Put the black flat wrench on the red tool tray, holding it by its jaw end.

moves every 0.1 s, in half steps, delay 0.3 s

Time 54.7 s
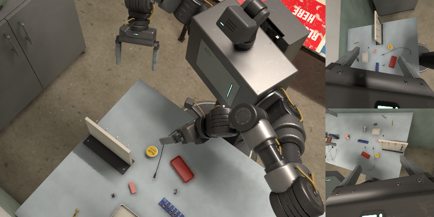C566 R488790417493579439403510523110e455750506 L519797361444582516572538559110e589742297

hold
R500496500 L500496500
R500488500e500488500 L500488500e500488500
R500474500e500474500 L500476500e500474500
R502462500e500462500 L500464500e500462500
R502454500e502456500 L502452500e502456500
R500448500e502454500 L502446500e502454502
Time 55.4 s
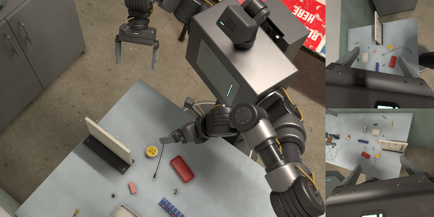C566 R488788417493579439403510523110e455749506 L519795361444582516572538559110e589741297

R500448500e502454500 L500448500e502454502
R500454500e500456500 L500454502e500456502
R500458500e500458500 L500458502e500458500
R500460500e500458500 L500460500e498458500
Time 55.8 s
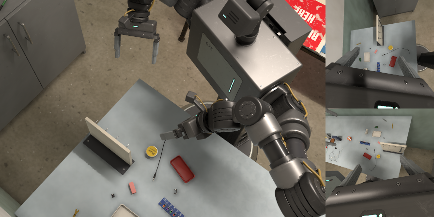C566 R488778417493579439403510523110e455740506 L519785361444582516572538559110e589732297

R500460502e500460500 L500460500e498460498
R500458502e500460500 L500458500e500458500
R500460500e500460500 L500460500e500458500
R500462500e500458500 L500460500e500458500
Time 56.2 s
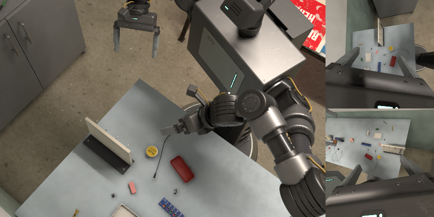C566 R488770417493579439403510523110e455731506 L519777361444582516572538559110e589723297

R500458500e500458500 L500458500e500458500
R500458500e500458500 L500458500e500458500
R500458500e500458500 L500458500e500458500
R500458500e500458500 L500458500e500458500
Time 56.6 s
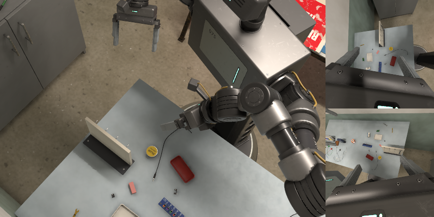C566 R488760417493579439403509523110e455722506 L519767361444582516572538559110e589714297

R500458500e500458500 L500458500e500458500
R500464500e498460500 L500466500e498462498
R500476500e496468498 L500476500e496468497
R500488500 L500488500
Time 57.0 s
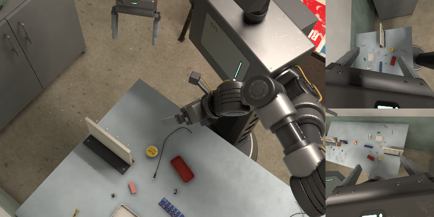C566 R488751417493579439403510523110e455714506 L519758361444582516572538559110e589705297

hold
hold
hold
hold
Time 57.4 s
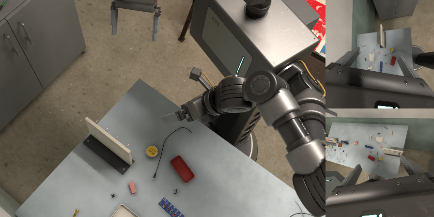C566 R488747417493579439403510523110e455707506 L519754361444582516572538559110e588699296

R491512493498502502500e517482522
R476528485498504502493e531468537
R461544478496506502500e530470531
R448558472495506505491e505496505
R437570465493508505500e476526481
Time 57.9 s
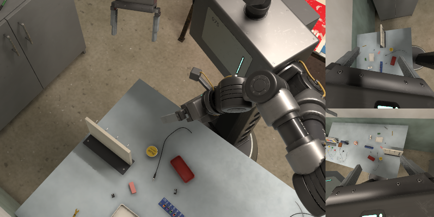C566 R487748416493579439403509523110e456706507 L519754361444582516572538559110e589699297

R431578462493510505495e460548467
R431582462493510505500e457558465
R435586465493510507494
R444590470493510507500
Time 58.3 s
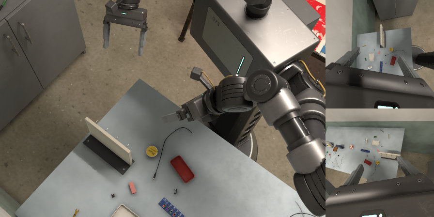C566 R477759410488576437404507527097e457705509 L520754361444582516572538559110e589699297

R453594475493510507495
R461598480493510507500
R470604487493510507495e473584479
R481608496493510505500 L500500500
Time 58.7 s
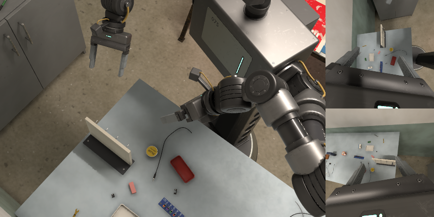C566 R465775403482573434406506533086e449718501 L519754361444582516572538559110e588699297

R492610503493510505494
R503608510493510507500
R512608515493510507494
R519602522493510507500
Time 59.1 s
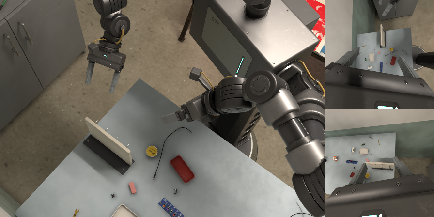C566 R458798399473569432408504540076e443736497 L519754361444582516572538559110e589699297

R523594523491510507493e531642561
R523586523491510507500e551646574
R517576520493510505500e565646573
R510570519495508505495e582648563
